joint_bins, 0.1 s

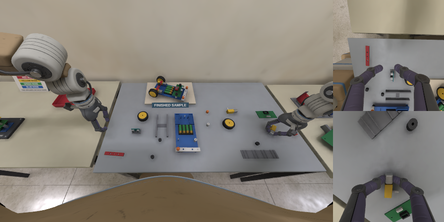R joints 87 66 -113 71 -64 7 47, 351 -566 820, 0 0 -100, 65 76 0, 11, tips 0 -13 145, 0 15 146. L joints 112 39 -117 121 -70 7 -6, 338 267 936, 1 0 -100, 100 7 1, 26, tips 0 22 146, 0 -21 147. Torso joints 515. Base. Head 0 54. Camera 93 -2 1374, 58 0 -81, 0 -100 0

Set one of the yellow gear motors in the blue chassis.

132 130 129 131 123 127 128 0 128 128 128 128 128 128 128 128 128 128 128 128 128 52 128 128 128 128 128 128 128 128 128 128 128 128
